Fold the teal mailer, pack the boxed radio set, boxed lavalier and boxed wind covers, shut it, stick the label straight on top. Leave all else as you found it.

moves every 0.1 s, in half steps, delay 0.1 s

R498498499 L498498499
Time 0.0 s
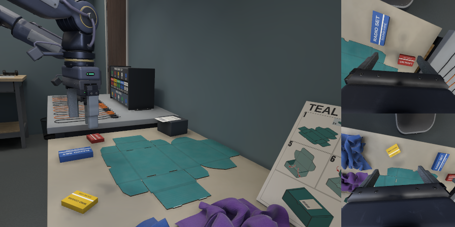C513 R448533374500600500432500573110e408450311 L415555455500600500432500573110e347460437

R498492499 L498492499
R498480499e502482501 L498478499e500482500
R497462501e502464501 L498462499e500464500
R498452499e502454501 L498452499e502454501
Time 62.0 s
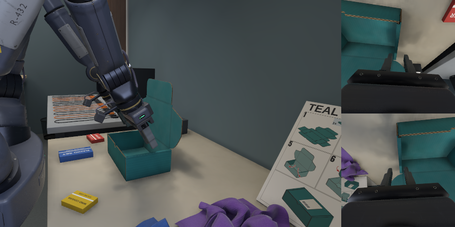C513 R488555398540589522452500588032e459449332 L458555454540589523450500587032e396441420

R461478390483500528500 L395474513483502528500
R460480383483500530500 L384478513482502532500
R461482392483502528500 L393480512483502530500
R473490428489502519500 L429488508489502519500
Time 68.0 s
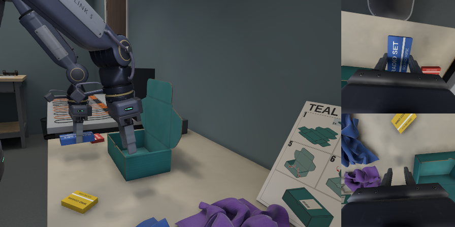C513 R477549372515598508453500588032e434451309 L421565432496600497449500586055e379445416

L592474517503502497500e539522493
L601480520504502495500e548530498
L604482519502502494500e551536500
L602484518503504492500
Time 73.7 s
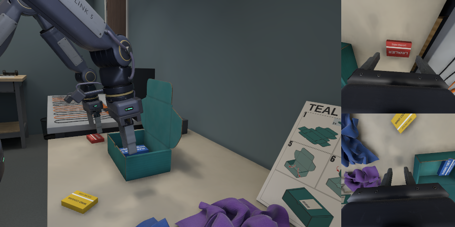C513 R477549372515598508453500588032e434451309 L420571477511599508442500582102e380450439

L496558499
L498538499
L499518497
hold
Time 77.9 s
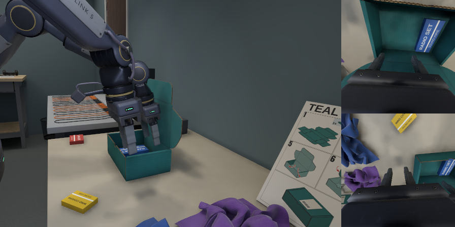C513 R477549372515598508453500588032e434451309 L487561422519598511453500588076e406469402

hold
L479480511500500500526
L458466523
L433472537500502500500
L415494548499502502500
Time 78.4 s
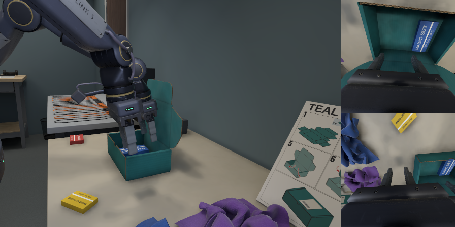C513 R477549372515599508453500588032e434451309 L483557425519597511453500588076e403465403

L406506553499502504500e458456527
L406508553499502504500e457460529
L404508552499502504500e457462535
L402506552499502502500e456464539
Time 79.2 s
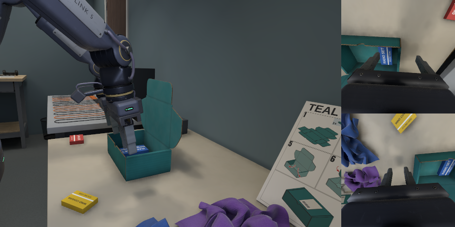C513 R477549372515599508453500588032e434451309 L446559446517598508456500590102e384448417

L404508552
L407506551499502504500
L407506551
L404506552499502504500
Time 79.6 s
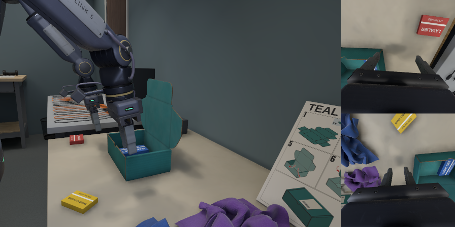C513 R477549372515599508453500588032e434451309 L427561457515599507458500591102e374443427

L404508552
L410512548499502502500
L432534535499502502500
L456554522499502502500
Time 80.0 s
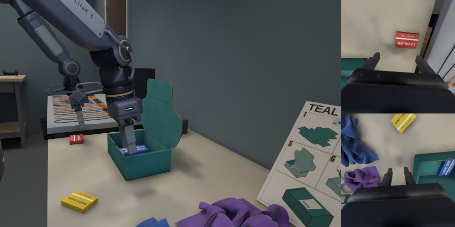C513 R477549372515598508453500588032e434451309 L408563468514599506459500591102e363441436

L481542510
L492516504
hold
hold
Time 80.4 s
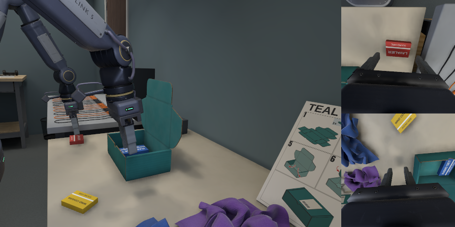C513 R477549372515599508453500588032e434451309 L402571471513599506460500592102e365444442

hold
hold
L501498498
hold
L501500498
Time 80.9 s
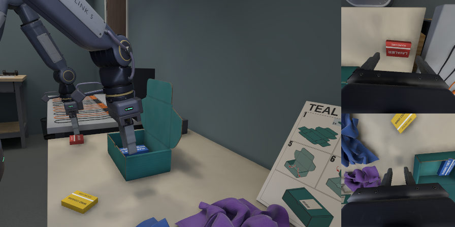C513 R477549372515598508453500588032e434451310 L402571471513599506460500592102e365444442

hold
hold
hold
L498528499
L498556499
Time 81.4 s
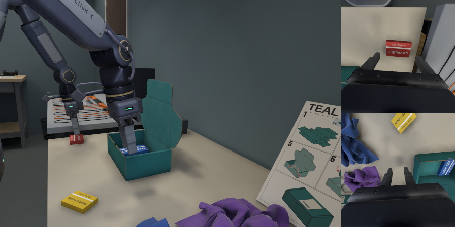C513 R477549372515598508453500588032e434451310 L402571471513599506460500592102e366444442

L498558499
L498538499
L498518499
L496506499
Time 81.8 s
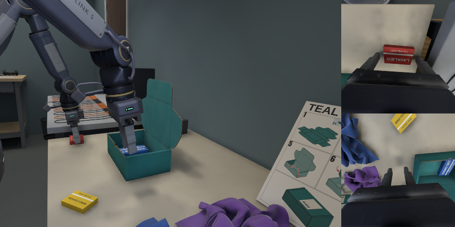C513 R477549372515599508453500588032e434451309 L402581471513599506460500592102e372450448

hold
L499498497500500500474
hold
hold
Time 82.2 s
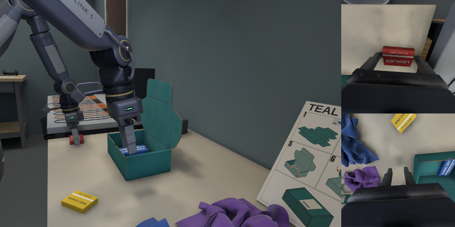C513 R477549372515598508453500588032e434451309 L402582471513599506460500592102e373451449

hold
hold
hold
L498494499
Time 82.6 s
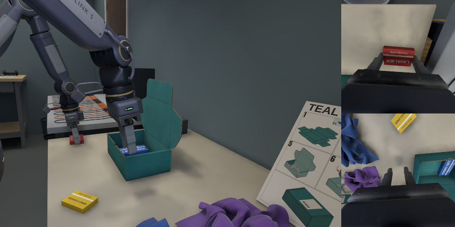C513 R477549372515598508453500588032e434451309 L402582471513599506460500592079e373451449

L498462499
L500428500
L507416494
L517424487
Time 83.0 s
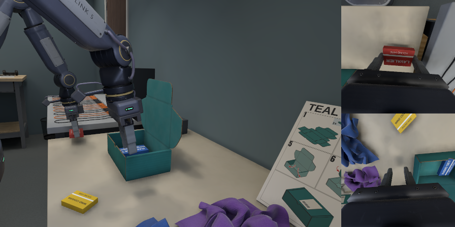C513 R477549372515599508453500588032e434451309 L402572471513599506460500592079e368446444

L543444475501498498500e494480451
L566466465
L583482454501498498500
L589488447501498498500
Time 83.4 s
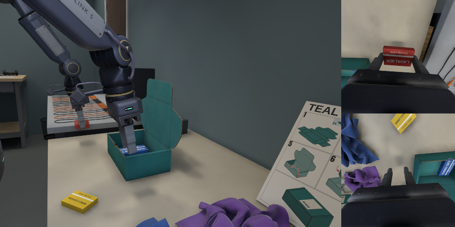C513 R477549372515599508453500588032e434451310 L413562465514599506459500591079e365442434

L593490444501496496500
L592490446
L594490447501498496500
L594490447501498496500
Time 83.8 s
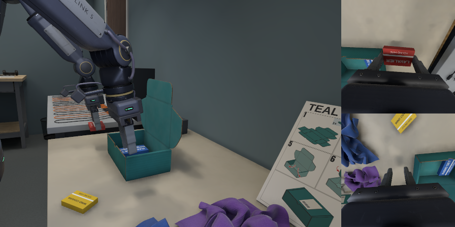C513 R477549372515598508453500588032e434451310 L432560454515599507457500590079e376444425

L592492446
L592492446501498498500
L593490449501498496500
L594488447501498496500
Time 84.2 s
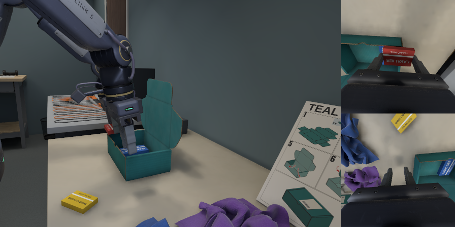C513 R477549372515598508453500588032e434451309 L452559442516598509455500590079e386449416

L591490448501498496500e548540456
L592490446501496496500
L594490447
L591494450501498496500
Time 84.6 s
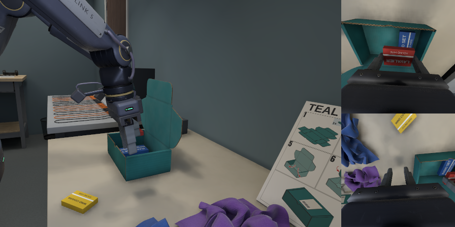C513 R477549372515598508453500588032e434451309 L472557431518598510453499588079e396457406

L575512457
L557526467501498496500
L529522485
L508508495
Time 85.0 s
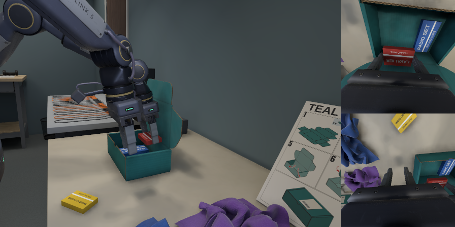C513 R477549372515598508453500588032e434451309 L487560422519598511452499588079e405468402

hold
hold
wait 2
L497498503
hold
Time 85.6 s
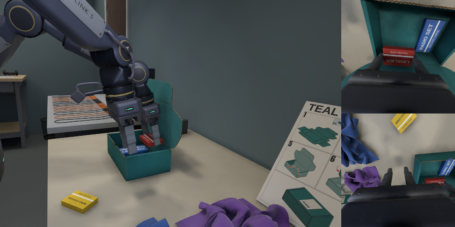C513 R477549372515598508453500588032e434451309 L487561422520597511452500588079e406469401

L495498502
hold
hold
hold
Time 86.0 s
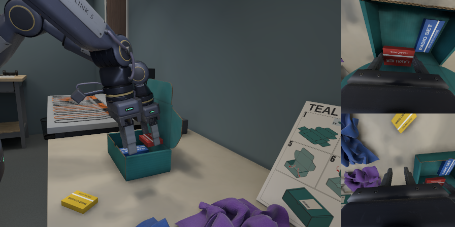C513 R477549372515598508453500588032e434451309 L487561422520597511452500588079e406469401

L497522501
L497548501
L497562501
L498560499
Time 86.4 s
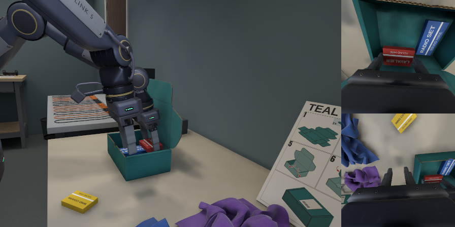C513 R477549372515598508453500588032e434451309 L487567422520597511452499588079e407471401

L497556501
L497546501
L497536501
L496526499498500499512
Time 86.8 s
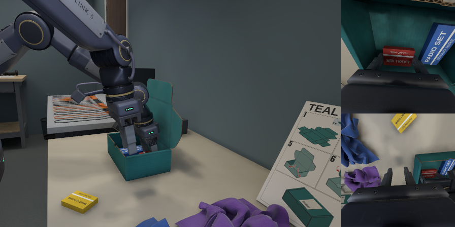C513 R477549372515598508453500588032e434451309 L487579422519597511452499588079e411477402

hold
L497502501
hold
hold
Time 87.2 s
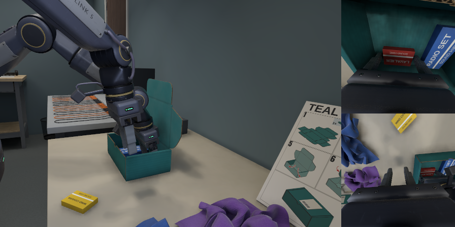C513 R477549372515598508453500588032e434451309 L487581422520597511452500588091e412479402

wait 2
R474510495500486500540 L497456501
R450520490499470502540 L497412501
R437526486499462502540 L496388499e469450493
R439526486499462502540 L490398503
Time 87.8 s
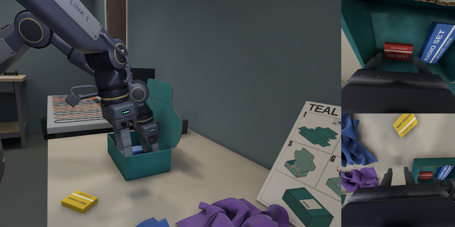C513 R473551371514599509444500583032e433450308 L487573423520597510452500588091e409474402

R439526486497462501540 L470420519
R441526487497464501540 L444444537499500502500
R438526488499464502529e500504487 L421468552
R438526488499464502500e504504489 L409480558499500502500
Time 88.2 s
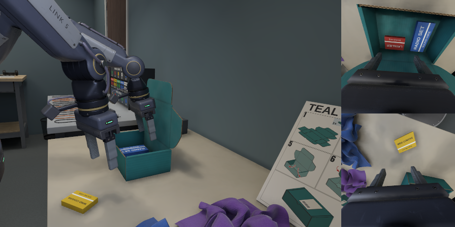C513 R461557368510599511424500565078e431449306 L481556426519598510452500588091e401463403

R445528488497466501500e508506496 L403488561
R453534489497470501500 L403488562499500504500
R467546492500480500500 L399490565
R482550496500492500500 L399488565499500504500
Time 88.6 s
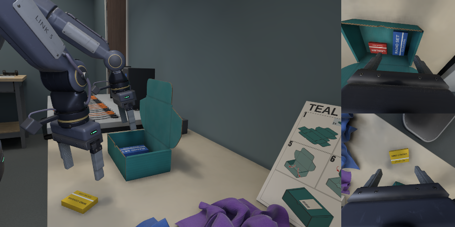C513 R449563366506599512410500544092e432451304 L462553439518598510452500588091e390452410

R494534500500498500500 L403488562
R497512501 L403488562499500502500
L400488564499500504500
L409488558
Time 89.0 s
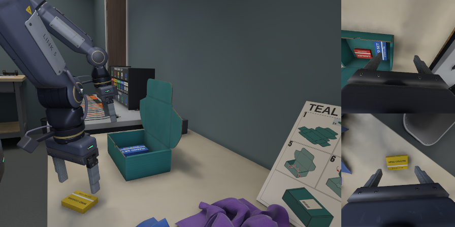C513 R447571366506599513409500541092e437453307 L442551452517598509453500588091e377444420

L440492536
hold
hold
L501500498
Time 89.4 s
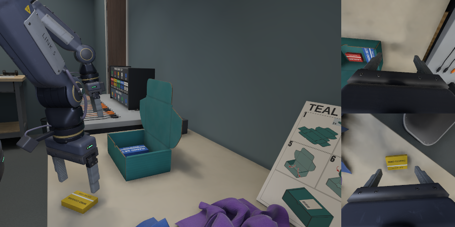C513 R447571366506599513409500541092e437453307 L429549460516598508453500588091e368441425

hold
hold
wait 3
R499530497
R499556496
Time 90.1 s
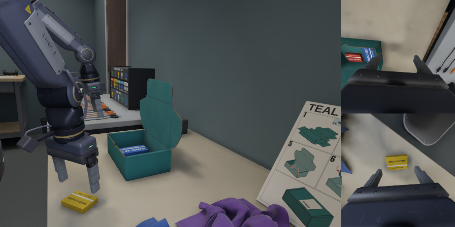C513 R447571366506599513409500541092e437453307 L430549460515598508452500588091e369441425

R499560496
R501538498
R498520499
hold
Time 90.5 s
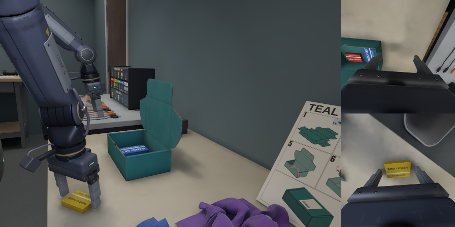C513 R448581365505599513409500541092e444458313 L430549460515598508452500588091e369441425

hold
R498498499500500500474
hold
hold
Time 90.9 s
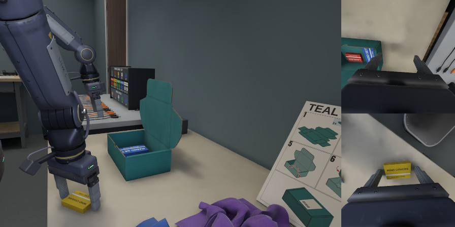C513 R448582365506599513409500541092e445459314 L430549460515598508452500588091e369441425

hold
hold
hold
R498492499
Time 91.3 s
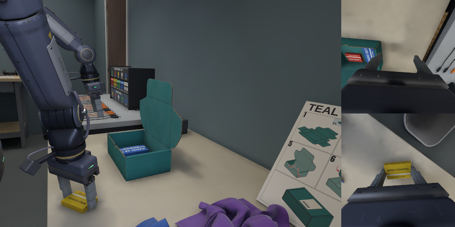C513 R448582365506599513409500541069e445459314 L430549460515598508452500588091e369441425

R498460499
R500426500
R503412510500504500500
R511422523500508500500
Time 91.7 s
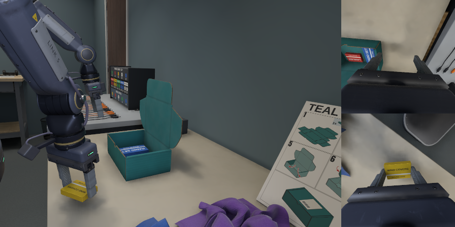C513 R448572365506599513409500541069e439455309 L430549460515598508452500588091e369441425

R524444551500518500500e497496508
R538462578500528500500
R544478595500536500500
R547482600500538500500
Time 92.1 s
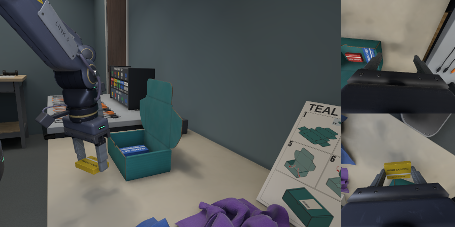C513 R454561377507599512416500554069e437452310 L430549460515598508452500588091e369441425

R548484601500538500500 L498498499
R550484603501538498500
R548484601501538498500
R547486598501538498500
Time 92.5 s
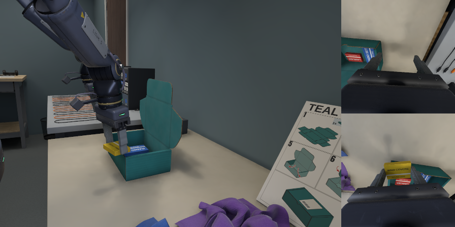C513 R465558398510599509434500575069e444457326 L430549460515598508452500588091e369441425

R541504585501534498500e521542576
R531524562501524498500
R516522533502512501500
hold
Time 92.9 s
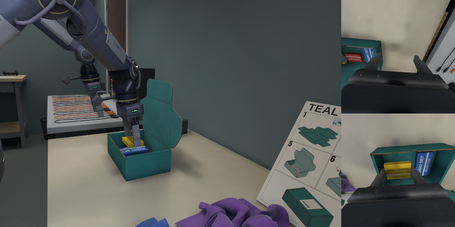C513 R473560414512599506452501588069e448465342 L430549460515598508452500588091e369441425

hold
R499498497501500498500
hold
hold
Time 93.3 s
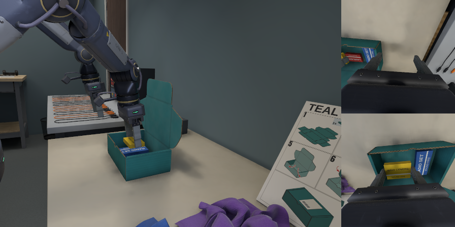C513 R473561415512599507452500588069e449466343 L430549460515598508452500588091e369441425

hold
hold
R499498497
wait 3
R500522500
R500548500
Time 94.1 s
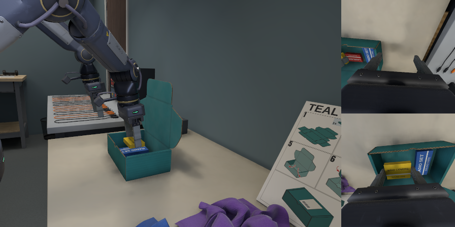C513 R473561415512599507452500588069e448466343 L430549460515598508452500588091e369441425

R499562497
R499562497
R498554499
R498546499
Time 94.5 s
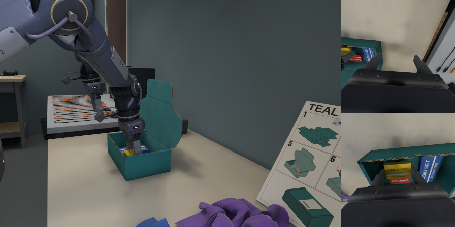C513 R473574414512599506452500588069e451471347 L430549460515598508452500588091e369441425

R498536499
R501524498500500500512
R498512499
hold
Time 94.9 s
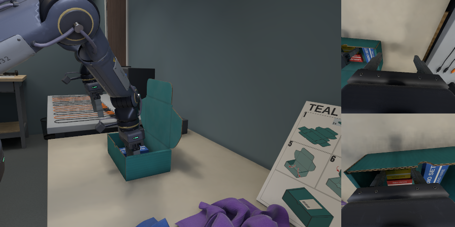C513 R473581415512599506452500588069e452475350 L430549460515598508452500588091e369441425

R498498499
hold
hold
R498460499 L513482494483480506460
R498422499 L528464489464460510460e532516512
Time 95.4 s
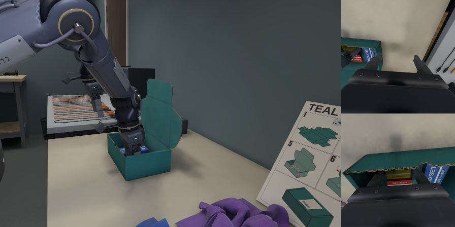C513 R473581415512599506452500588081e453475350 L430549460515598508452500588091e369441425

R500402500 L535454487455452511460
R501404496500498500460e484464467 L535452487455452511500
R506414489504486499460e491470454 L535452487455454511500
R517420476510470497460e498474435 L537450486455452513460
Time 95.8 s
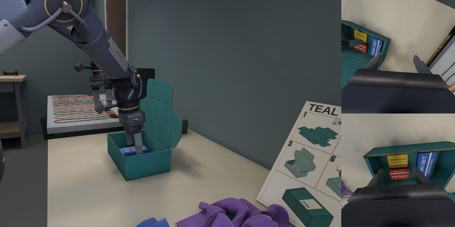C513 R473564415512599507452500588081e449467344 L436541458508598484428517567081e375444428

R530434460514448497500 L539452487455452513469
R540444449517432495468 L539452487457452512500
R544448444519422494500 L538450488455452511500
R542448443521420495500 L538450488455452511500
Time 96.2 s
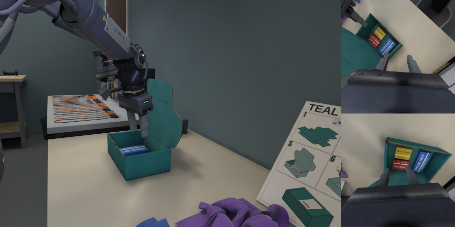C513 R479549407510598520425494566041e449463327 L445531456509590457408524530046e382450435

R543448441521418495500 L541450492455452511500
R545450442522420493500e522546416 L543450492457454512500
R544452448522422493500 L549454501460456511500
R549454458519426494500 L554460509462460510500
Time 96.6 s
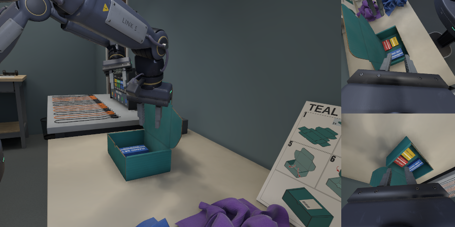C513 R488539396498593537401492514036e451468307 L453521454520574436402519491036e385455441

R557460485517436495500 L563470519468466507500
R562470510514448497500 L568476525474470507500
R567480531510458497500 L568482529476474506500
R563484542508468496500 L563484527481478506500
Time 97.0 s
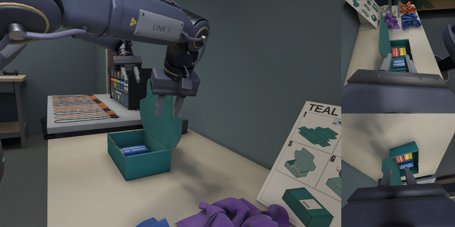C513 R500530391482588544405496468036e459480307 L467514457533560427407506463036e390463448

R546490536505478498500 L546490521486484503500
R521494518 L520492509
R503498503501498498500 L502496501
R499496497
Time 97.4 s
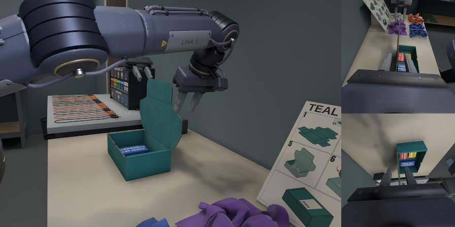C513 R511529398475586544412498452036e464488323 L477512461539553425412499453036e395472453

hold
hold
hold
hold
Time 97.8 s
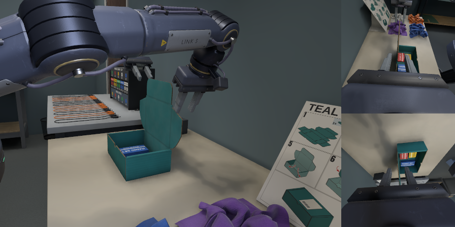C513 R511528397475586544412499452036e464488323 L477512461540553425412499452036e395472453

R496498501
hold
hold
hold
Re503510503
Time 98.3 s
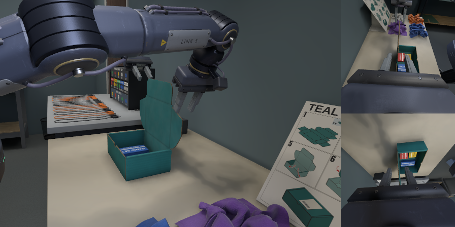C513 R511528398476587544412499452036e464488323 L477512461540553425412499452036e394471453

Re506518502
Re508524501
hold
hold
